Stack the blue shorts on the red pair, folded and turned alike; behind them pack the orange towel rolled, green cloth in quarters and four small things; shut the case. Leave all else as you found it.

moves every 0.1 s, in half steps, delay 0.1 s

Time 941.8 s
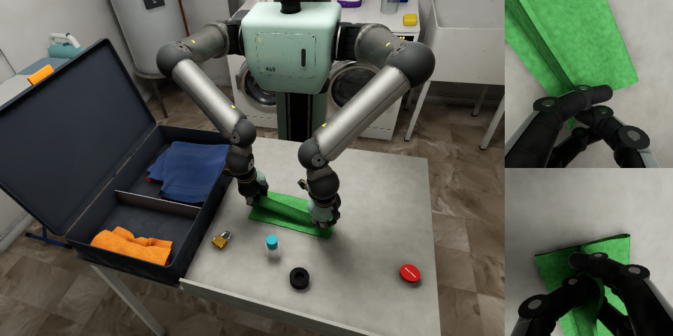C544 R483696417512596525542473586000t500499643i523491640m500514649r477490641e435591456 L533696392512596525582477553000t500494641i523512640m500482651r477512640e576588416

R499496504490500502500 L501498506492500502500
R499498502491500504500 L501496504491500504500e518508499
R499500502491498504500 L500498502491500504500
R501498504491498504500 L503500503491498504500e527514499
R499498502491500504500 L501498504491498504500
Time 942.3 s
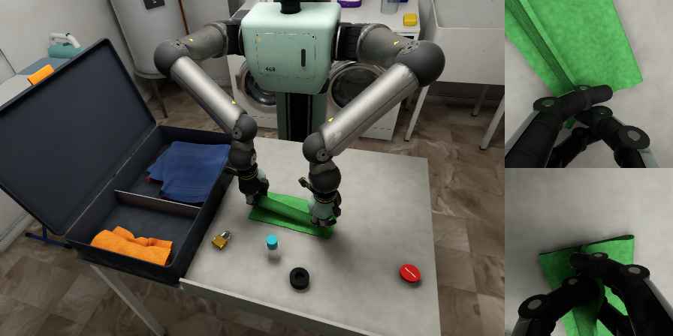C544 R483696417508598517542481589000t500499643i523491640m500514649r477490641e434590457 L533696392508598517582483554000t500493641i523512640m500482651r477512640e582588416

R499498502490500502500 L501498504491500504500
R499498502490500502500e500492502 L500498502490500502500
R497498503491500504500 L499500502490500502500
R499498502491498504500 L499500502491500504500
R499500502491498504500 L500500502491498504500
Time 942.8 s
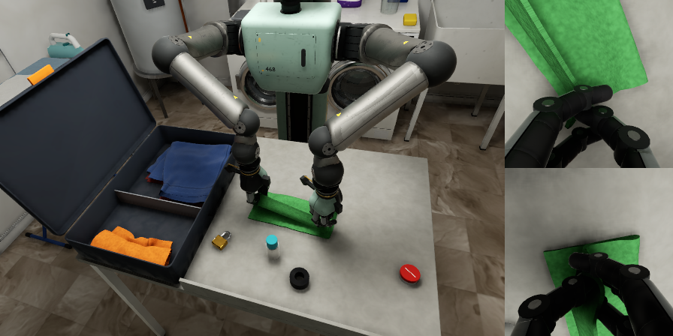C544 R483696417504600509543490590000t500499643i523491640m500514649r477490641e433587458 L533696392505599509582491556000t500494641i523512640m500482651r477512640e588589417

R499500502490500502500 L502498501491498504500
R499500502490500502500 L500498502491500504500
R496498501491500504500 L500500502490500502500
R498498500491498504500 L501502504490500502500
R498500500489498505500 L500500502491498504500
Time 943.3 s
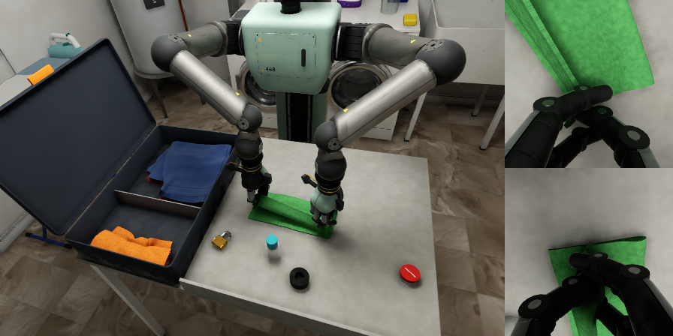C544 R483696417501600501542499591000t500499643i523491640m500514649r477490641e433586458 L533696392501600501582499557000t500493641i523512640m500482651r477512640e593589418

R499502502489500505500 L500500502493498504500
R498500500490500502500 L500500502493500504500
R496500501490498502500 L500502502491500504500
R496500501491500504500 L500500502490498502500
R498502500491500504500 L500500502490498502500
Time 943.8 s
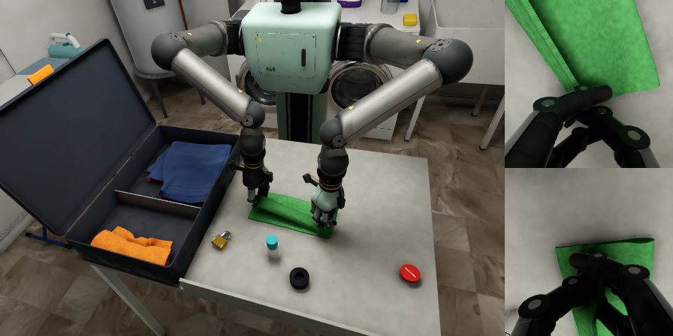C544 R482697416497600491540509591000t500499643i523491640m500514649r477490641e433585458 L533697392496600493582507557000t500494641i523512640m500482651r477512640e597589419

R498502500491498504500 L500502500491500504500
R496502501491498504500 L500502502491500504500e517514502
R496502501491500504500 L500502502491500504500
R498502500490500502500 L500502502491500504500e513520501
R498502500490500502500 L500502500490498502500
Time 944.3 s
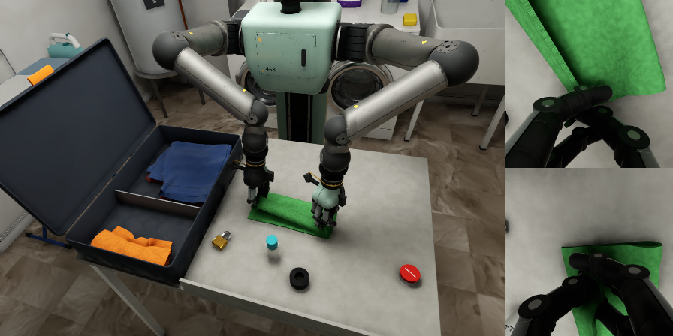C544 R482698415493598483539518590000t500499643i523491640m500514649r477490641e434585458 L533698392493599485581515557000t500494641i523512640m500482651r477512640e602591420

R496502501491498504500 L500502502490498502500
R496502499491498504500 L499502502491500504500
R496502499491500504500 L500504502491500504500
R498502499491500504500 L500504500491498504500
R496504499491498504500 L500504500491498504500
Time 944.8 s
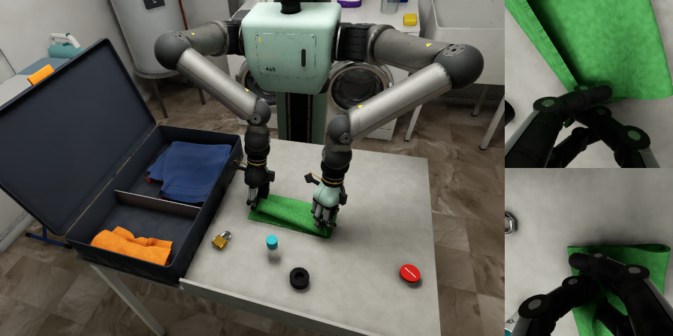C544 R482699414489596475538527589000t500499643i523491640m500514649r477490641e436585458 L533699391489597477580522556000t500493640i523512640m500482651r477512640e605594421

R495506497492500502500 L500506500492500502500
R495510495494500501500 L500508498494500501500
R492516494 L499512496
R492518494 L501514496
R495510495 L501510498
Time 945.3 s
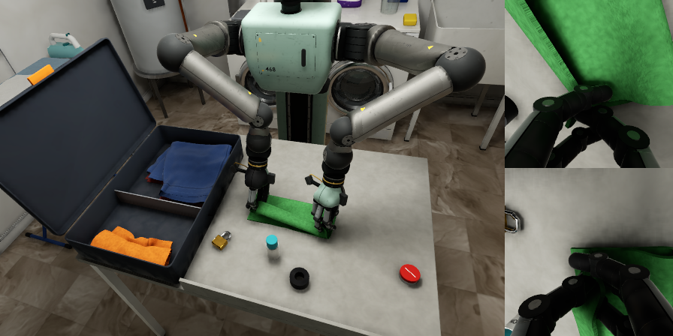C544 R481701412487594470536533587000t500499643i523491640m500514649r477490641e437586457 L533701390487595471579528555000t500494641i523512640m500482651r477512640e607596421

hold
hold
R497500505
Ri500501501m500476490r500498499 Lm500528489
R496500501t500509493i500510503m500486493r500508502 L498498499t500498497i500490504m500520492r500490504
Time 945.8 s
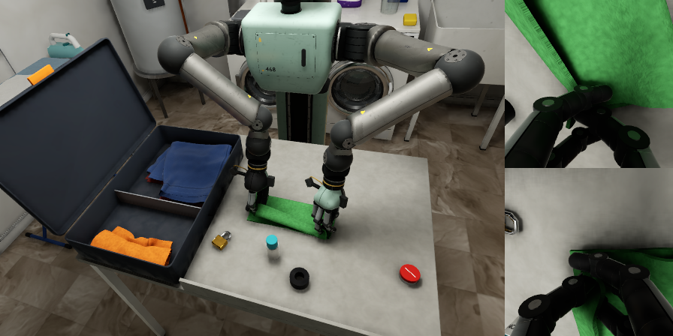C544 R480702411487594469536533587000t500499643i523491640m500514649r477490641e437588456 L533702390487595471579528555000t500493640i523512640m500481651r477512640e607597420

R495498497t500487500i500525506m500504497r500526505e504498499 L497496497t500523505i500477506m500501496r500472507
R495496495t500475502i500537506m500515498r500537505 L497496497t500537505i500464506m500490496r500462506
R497496497t500473503m500516498r500533503 L495496497t500536504i500471503m500487496r500470503
R497496497t500474502m500515499 L495496497t500542506i500505500m500513497r500508499
R497496495t500485501i500509500m500507500 L495496497t500531503i500523496m500524496r500524496
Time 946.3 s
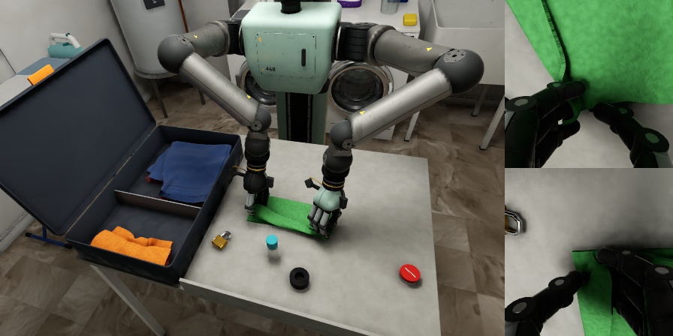C544 R480702410487594470536533587025t500482645i523522647m500524647r477522647e437587456 L533702389487595471579527555026t500520646i523483646m500476647r477480646e606597420

R497496495t500492500m500503500 L495496497t500507501i500529493m500529493r500530493
R497496497 L495496497t500489496i500519495m500524495r500520495
R497496497 L495496497t500489495i500507499m500512499r500508499
R497496495 L493496498t500498496i500499502m500504502r500500502
R497496495 L493496498t500503498i500495503m500498502r500496503
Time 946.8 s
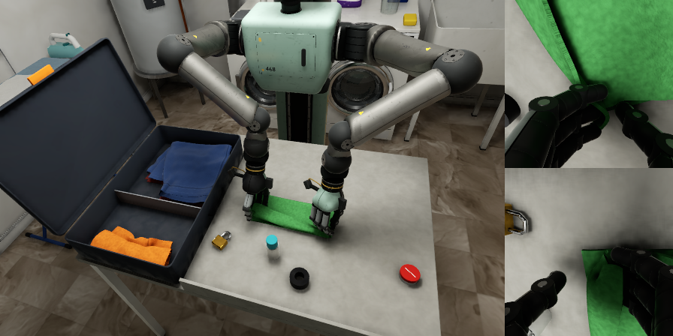C544 R479702408487594470537533587046t500467645i523531647m500531647r477531647e437587457 L532702387487595471579527555011t500535647i523509642m500506643r477508642e605597420

R497498497 L495496497t500506500i500495503m500497502r500495503
R497496497 L497494497t500506500i500495502m500497502
R497496497 L495494497t500506500m500497502r500497502
R497496495 L495496497t500494501i500485502m500485502r500485502
R495494495 L495494497t500485500i500475502m500473502r500474502
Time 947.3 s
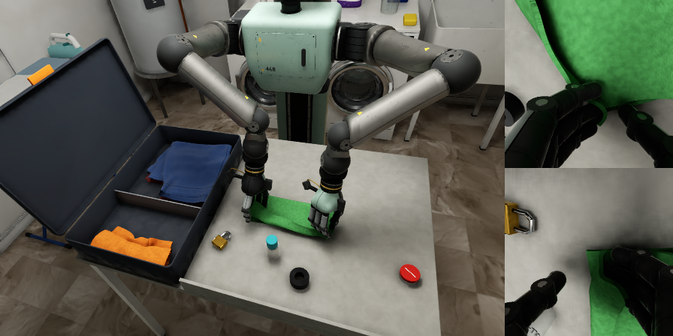C544 R478701406487594470536533587046t500467645i523531647m500531647r477531647e437587457 L531701386487595471579527555019t500540645i523503645m500503646r477503645e604596419

R493480489 L494480491t500488500i500478501m500477501r500477501
R492466486 L493464487t500496499i500479500m500479500r500479500
R496458491501504498500 L498456490502494500500t500502499i500485499m500486499r500485499
R497454497505510495500 L503454495504488499500i500489500
R496454501506514492500 L507454496505484497500t500502500e488472503
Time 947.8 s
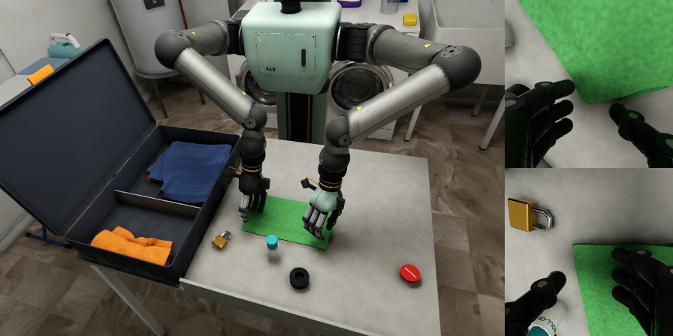C544 R477695403488595470538532587046t500467645i523531647m500531647r477531647e436583458 L530695383487595472578527556038t500531645i523475646m500474647r477474647e603594420

R495456503508516492500 L512456497507482496500r500498500e488472503
R493460506510516491500 L515458496508482498500i500499500e497478505
R494462508508516492500 L520458497508482498500
R492464510508514492500 L526460497508484498500
R490466511508514492500 L526462497506484499500
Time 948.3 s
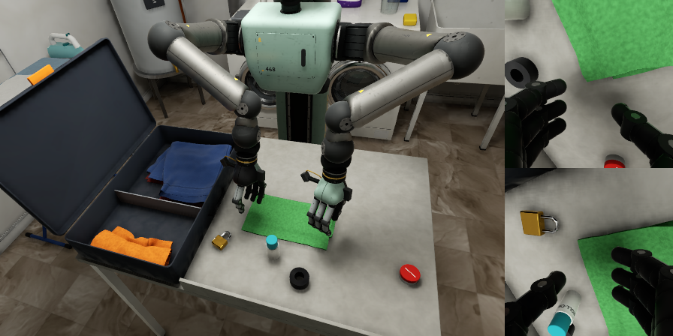C544 R476684404491597479552523582046t500467645i523531647m500531647r477531647e432579461 L534684382493597476568522570045t500532645i523469647m500469646r477469646e603587422

R491468513506514492500e490486511 L529466499505484497500
R491472515507512494500 L527468499505486497500
R494482510505506497500 L517480502
hold
hold
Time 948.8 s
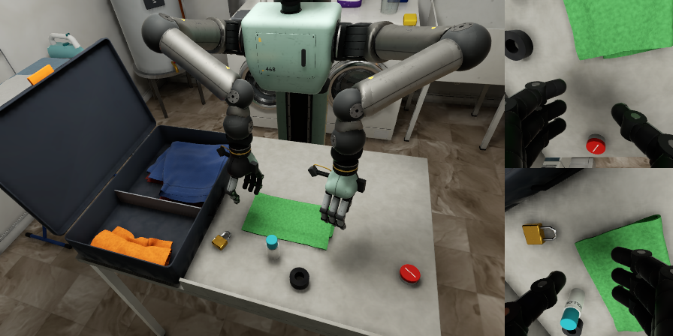C544 R474677407495599486561514578046t500467645i523531647m500531647r477531647e428575464 L541675381497598480560517578045t500532645i523469647m500469646r477469646e607584424

L499498502500498500500
L499498502
hold
hold
hold
hold
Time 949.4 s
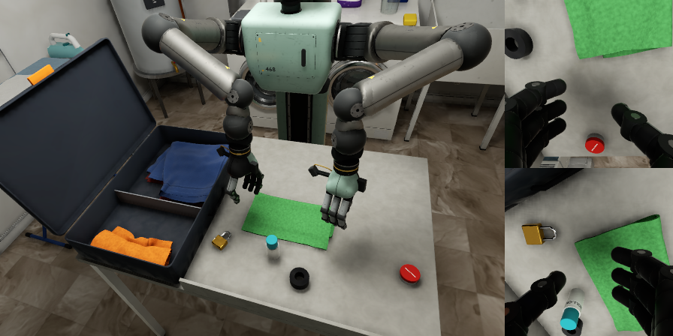C544 R474677407495599486561514578046t500467645i523531647m500531647r477531647e429575464 L541675381498598481559517579045t500532645i523469647m500469646r477469646e607584424

L497498503
hold
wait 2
R500506494504492499500 L485508500504494499500
R502514483510484498500 L472518497510488499500
R502522477513482495500 L467524494512484499500
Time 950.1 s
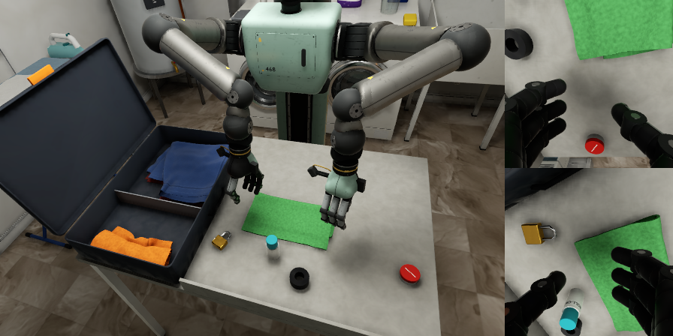C544 R475677406496599487560513579046t500467645i523531647m500531647r477531647e429576464 L539676381498598481558516580045t500532645i523469647m500469646r477469646e605584423

R501526479513482495500 L470528495512484499500
R502530483514480497500 L473532499513484501500
R502532485514480497500 L475536500513484501500
R503536487512480497500 L479538499512484499500e452522483
R503542487512480497500 L479542499512484499500e455524485
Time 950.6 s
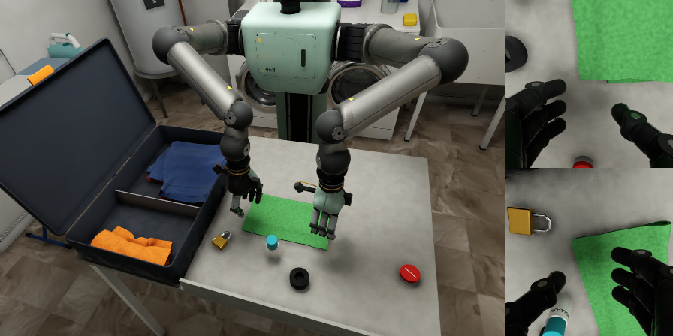C544 R475685400501600500545500589046t500467645i523531647m500531647r477531647e436582458 L532685379500600494545506589045t500532645i523469647m500469646r477469646e593589418

R501546489513482495500 L479546499510486499500e455532485
R499546490513486495500 L484550500510488499500
R499554490512492497500e540562477 L486554502510492499500
R502556493510496498500e532576479 L490554501508498498500
R500542500 L492540502
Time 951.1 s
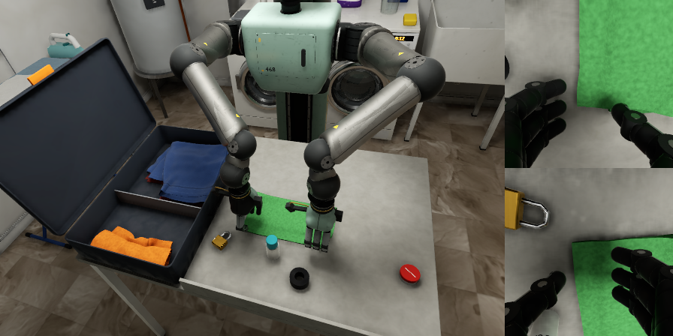C544 R476698397504599513531487594046t500467645i523531647m500531647r477531647e446594452 L527698379501600505534495594045t500532645i523469647m500469646r477469646e583597414

R499526502 L497524503502500500500
R497512503500502500500 L499512502
R499510504 L499510504
R499508504500500500500
hold
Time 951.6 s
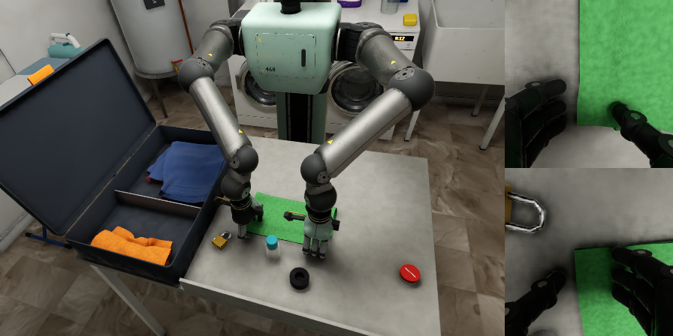C544 R476705396505599515531484594046t500468645i523531647m500531647r477531647e448602451 L526706379502600507534492594045t500532645i523469647m500469646r477469646e579602413

hold
hold
R500504508t500503500i500496500m500497500r500496500 L500502502t500496500i500503500m500503500r500503500
R502502510504500499500t500504500i500494499m500495500r500495500 Lt500495500i500505500m500505500r500505500
R503502512i500494500r500495500 L503502505t500495500
R501504512506500499500t500505500i500494500m500495500r500495500 L504502509502500500500t500495500i500505500m500505500r500504500
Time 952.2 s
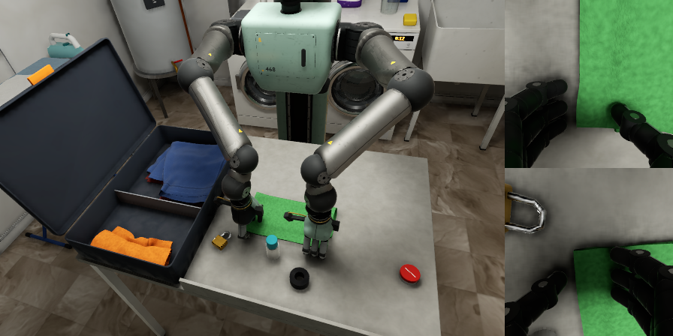C544 R476705396505599515531484594042t500469645i523528647m500529647r477529647e448602451 L526706379502600507535493594042t500531645i523471646m500471646r477471646e579602413

R501502512t500504500i500495500m500495500r500495500 L502502510t500495500i500505500m500505500r500504500
R502502514506500499500t500504500i500494500m500495500r500495500 L502502510501500498500t500495500i500505500m500505500r500504500
R501502512t500504500i500494500m500495500r500495500 L502502510501500498500t500495500i500505500m500504500r500504500
R501502512504500499500t500504500i500495500m500495500r500495500 L502502510502500500500t500495500i500504500m500504500r500504500
R503502512504500499500t500504500i500494500m500495500r500495500 L502502510502500500500t500495500i500504500m500504500r500504500
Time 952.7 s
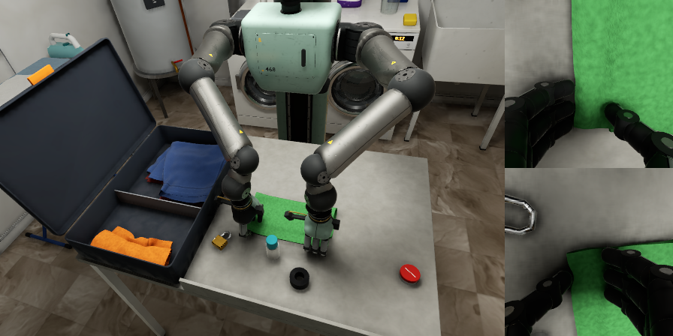C544 R477705398506598518531481593030t500474644i523520647m500522647r477522647e449602451 L527706380503600508534491594028t500524645i523478646m500478646r477477646e579602413

R503502512506500499500t500504501i500494500m500495500r500495500 L502502510502500500500t500495500i500504500m500504500r500504500
R503502512t500504501i500494500m500495500r500495500 L502502510t500496500i500504500m500504500r500504500
R501502510504500499500t500504501i500494500m500495500r500495500 L502502510502500500500t500496500i500504500m500504500r500504500
R501502512504500499500t500505500i500494500m500495500r500495500 L502500510t500496500i500504500m500504500r500504500
R501502512504500499500t500505500i500494500m500495500r500495500 L502500508i500504500m500504500r500504500
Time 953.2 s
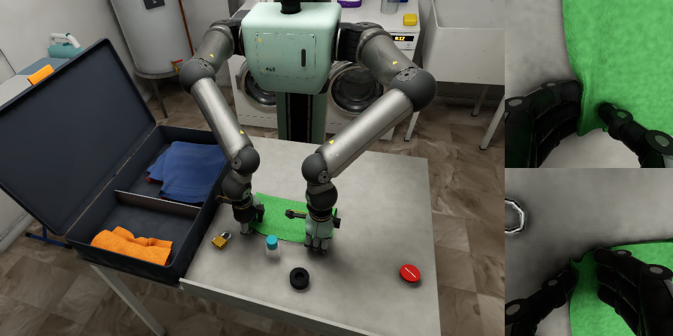C544 R477705399507598521530478593019t500479645i523513647m500515647r477515647e449602451 L527706382503599510534489593016t500517644i523483646m500484646r477482646e580602413

R501500512503500497500t500505500i500494500m500495500r500495500 L502500508502500500500t500497501i500504500m500504500r500504500
R501500510503500497500t500505500i500493499m500495500r500495500 L502500510t500497501i500505500m500505500r500504500
R500500508504500499500t500505500i500493499m500495500r500495500 Lt500497501i500505500m500505500r500504500
Rt500506500i500493499m500494500r500495500 L501500506t500496500i500505500m500505500r500504500
R501500506t500506500m500494500r500494500 Lt500496500i500505500m500506500r500504500
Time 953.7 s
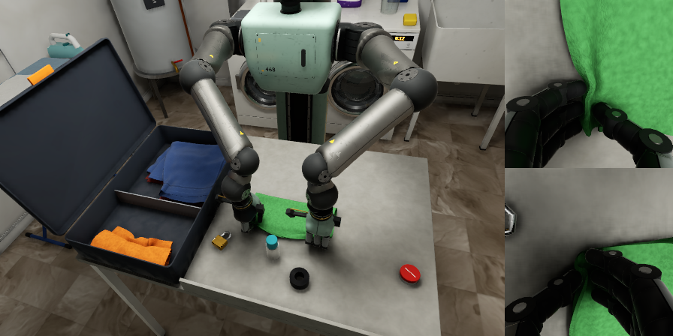C544 R478705401508597524530475592007t500484645i523505647m500509647r477508647e450603451 L528706383503599512534488593006t500513645i523489647m500488647r477488646e581602413

Rt500507499m500494499r500494499 Lt500495500i500505500m500506499r500504500
Rt500503498i500498499m500497498r500498499 L499502504t500497500i500506500m500507499r500505500
Rt500513494i500494497m500491496r500494497 Lt500500499i500506499m500503498r500505500
Rt500521489i500490495m500486494r500490495 Lt500500499i500507499r500505500
Rt500527485i500487493m500483492r500487494 Lm500503498r500505500
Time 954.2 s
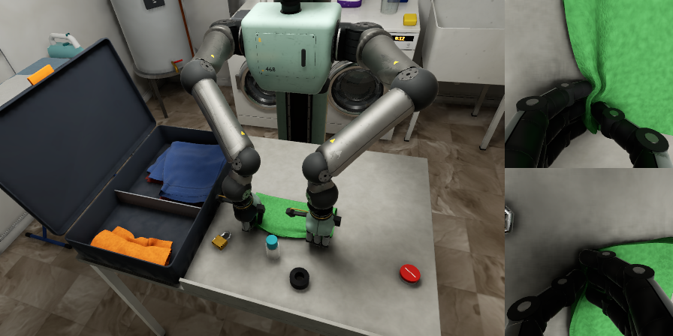C544 R478705401508597524530475592001t500488645i523499646m500506647r477502646e450603451 L528706384503599512534488593004t500512646i523495647m500490648r477493647e581602414

Ri500491495 Lr500506500
Rt500517490r500495497 Lt500494497i500503498m500505498r500503498
Rr500497498 Lt500484493i500508496m500510496r500507496
Rm500481491 Lt500475487i500513493m500515493r500511493
Ri500500501m500480491 Lt500475486i500514493m500516493r500511494
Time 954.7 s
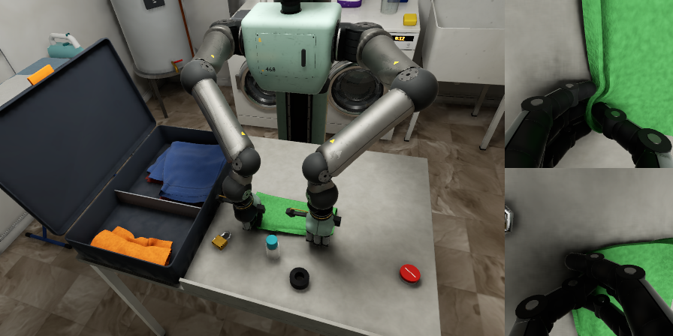C544 R478705401508597524530475592000t500501640i523488640m500509648r477492641e450603451 L528706384503599512534488593003t500511644i523498647m500490647r477498646e581602413

hold
Li500511494
Rt500512493r500499500
Rm500478490 Lr500505497
Rt500513492r500498500
R497492505m500477490 L501494504
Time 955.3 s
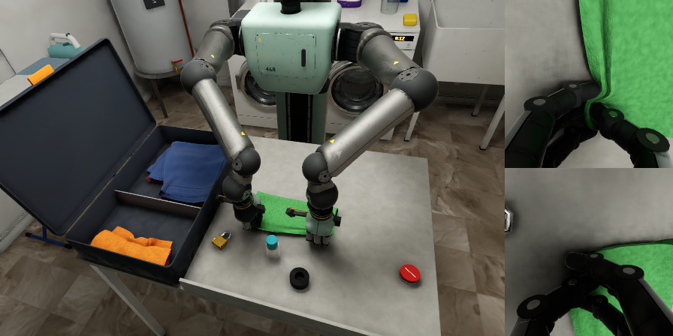C544 R478705402508597524530474592000t500502640i523488641m500510649r477490640e450603451 L528706384503599512534488593002t500510644i523502645m500489647r477504643e581602413

R497482505t500514492 L501484506
R500476506496500501500m500476490 L502476508
R502476510r500499500 L502474508498500499500
R503476512496500501500t500514491i500500499m500475489 L502474510
R503478512496500501500t500516490 L501476512498500500500e505482503
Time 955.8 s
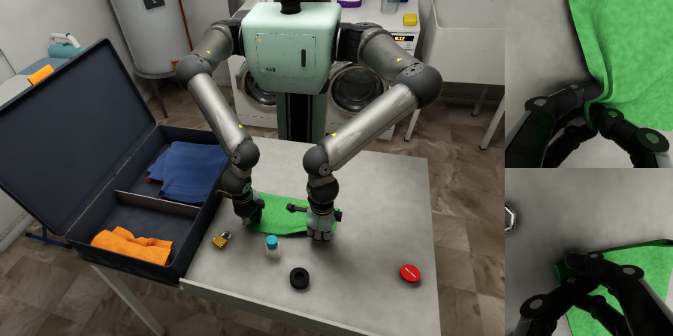C544 R478701403507597522530476592000t500502641i523488641m500511650r477488640e447599451 L529702385504599511534489593002t500509644i523503644m500489647r477504643e583600414

R503480514494500501500 L503478514
R504482515t500492504i500517507m500493497r500516506 L506478515498500500500i500507496
R503488512498500500500 L503484512
R501494506498500500500
Ri500506502m500494497
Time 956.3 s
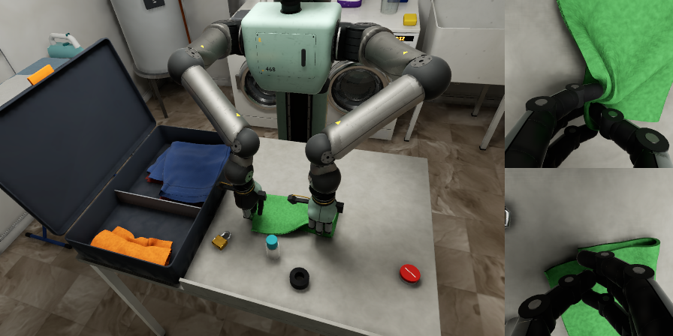C544 R479697405506598519531480593000t500497644i523501645m500510650r477500645e443595453 L530697387503600509534490593002t500509644i523504644m500489647r477504643e587596415

hold
hold
Rm500496498
Rt500502499m500495498
Ri500499500
hold
hold
Rt500501499m500496498
hold
hold
Rt500502499m500495498r500499500
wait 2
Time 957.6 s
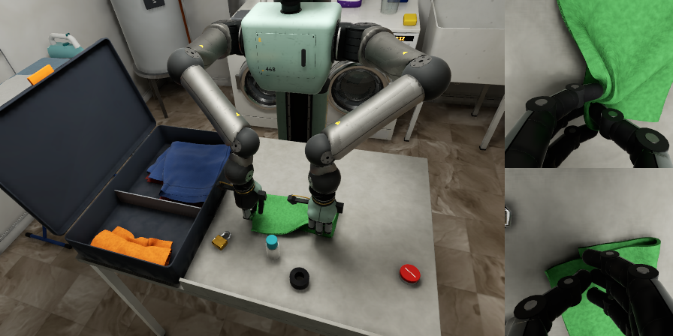C544 R479697405506598519531480593000t500494644i523503647m500508648r477503646e442595453 L530697387503599510534490593002t500509644i523504644m500489647r477504643e586596415

hold
hold
hold
hold
Rm500496498
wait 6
Rt500501499
hold
hold
Rt500502499i500499499
hold
hold
R500498498t500495500i500507501m500502499r500506500
R502498493498500500500t500483501i500516501m500514499r500516500
R504500491t500478501i500520501m500519500r500520500
R504500491498500500500t500478500i500516500m500517499
R504500493498500500500t500486500i500515500m500512499r500515500
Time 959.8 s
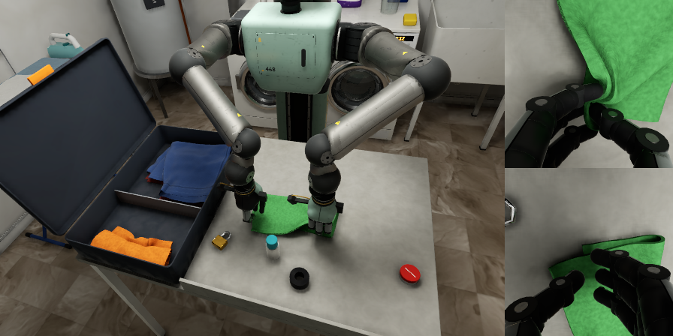C544 R480697403506598518531481593017t500483645i523514647m500518647r477514646e444595453 L530697387503599510534490593002t500509644i523504644m500489647r477504643e586596415

R502500493
R502502493496500501500m500503500r500506500
R504502493t500499500
R504502493
R504502493498500500500
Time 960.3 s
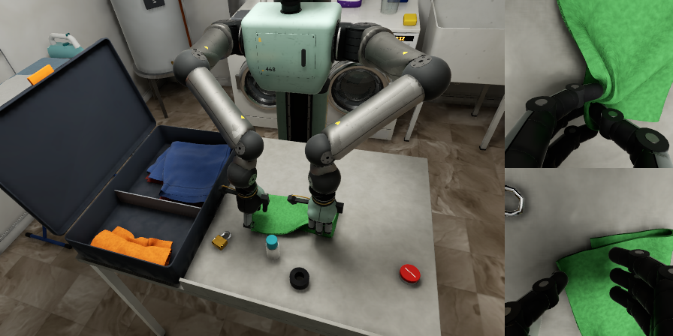C544 R481697400505599516531483594042t500469645i523529647m500529647r477529646e447596452 L530697387503599510534490593002t500509644i523504644m500489647r477504643e586596415

R505504495496500501500
R505504495496500501500
R507504496496500501500
R508506498
R506506500
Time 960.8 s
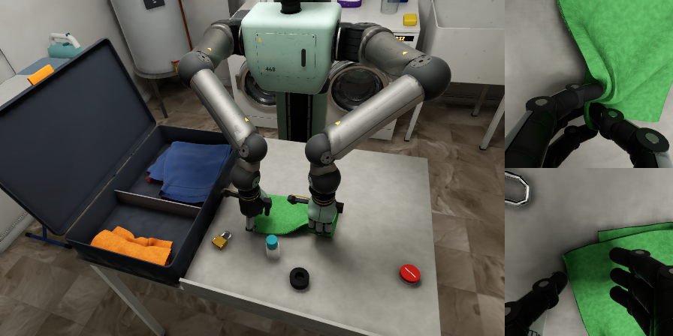C544 R483699398504599514531486594043t500469645i523529647m500529647r477529646e449597451 L530697387503599510534490593002t500509644i523504644m500489647r477504643e586596415

R504508499
R504510499
R504510501
R503510503
R503510503
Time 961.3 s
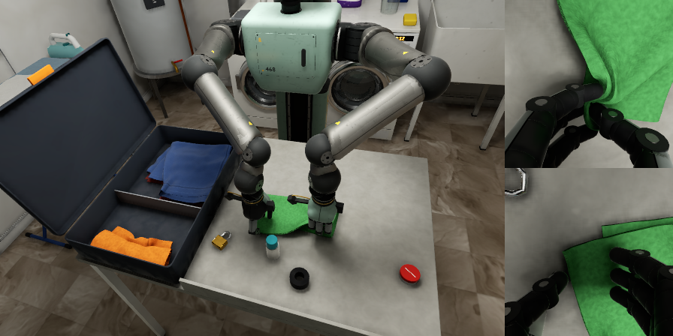C544 R484701397504599514531486594043t500469645i523529647m500529647r477529646e452599451 L530697387503599510534490593002t500509644i523504644m500489647r477504643e586596415

R501512504
R501512504
R499510502
R499510502
hold
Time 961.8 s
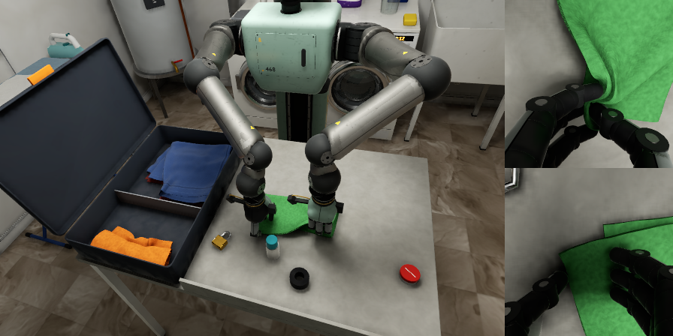C544 R485705397504599514531486594043t500469645i523529647m500529647r477529646e452602450 L530697387503599510534490593002t500509644i523504644m500489647r477504643e586596415

hold
hold
R500502506502500500500t500503500i500497500m500496500r500497500
R500502508504500499500t500504500i500495500m500495500r500496500
R501504510506500499500m500495500r500496500
R501504510506500499500t500504500i500495500m500495500r500496500
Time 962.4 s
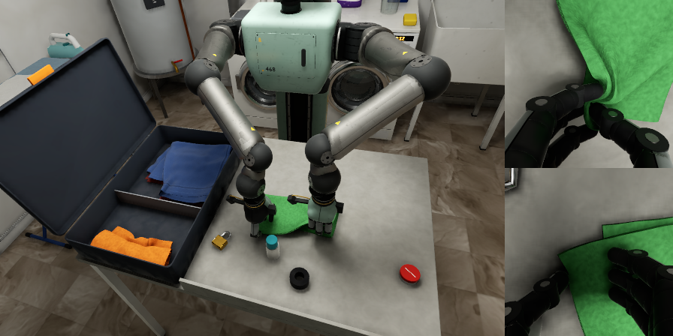C544 R485705397505599514531485594038t500471645i523526647m500526647r477527646e453602450 L530697387503599510534490593002t500509644i523504644m500489647r477504643e586596415

R499504513505500497500t500504500i500495500m500495500r500496500
R501504512507500496500t500504500i500495500m500495500r500496500
R501504512508500498500t500504500i500495500m500495500r500496500
R502506514508498498500t500504500i500495500m500495500r500496500
R502506514508498498500i500495500m500495500r500496500
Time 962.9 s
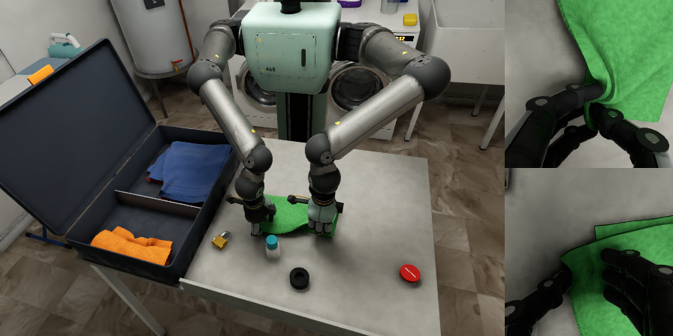C544 R486705398506598519531480593028t500475644i523520647m500520647r477521646e454603450 L530697387503599510534490593002t500509644i523504644m500489647r477504643e586596415

R502506514508500498500t500504501i500495500m500494500r500496501
R502504514508500498500i500495500m500494500r500496501
R502504514508500498500t500503501i500495500m500494500r500495500
R502504514508500498500t500504501i500495500m500494500r500494500
R501504512508500498500t500504501i500495500m500494500r500494500
